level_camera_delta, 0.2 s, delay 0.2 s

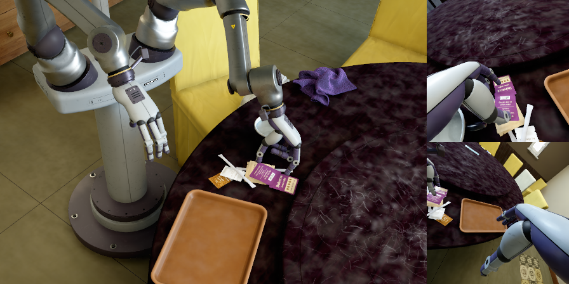R -140 895 945, 0 100 0, 64 0 -77, 106, tips 16 -12 136, 28 115 137, 5 116 138, -18 116 134. L 200 1073 1030, -32 92 -22, -94 -28 18, 41, tips 17 -8 137, 26 -94 139, 6 -36 99, -11 -30 88. Camera 1128, 2 69 72, 100 -3 0

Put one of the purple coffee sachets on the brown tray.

R500500500 L501512496500500500501t500501500i500500500m500500500r500500500
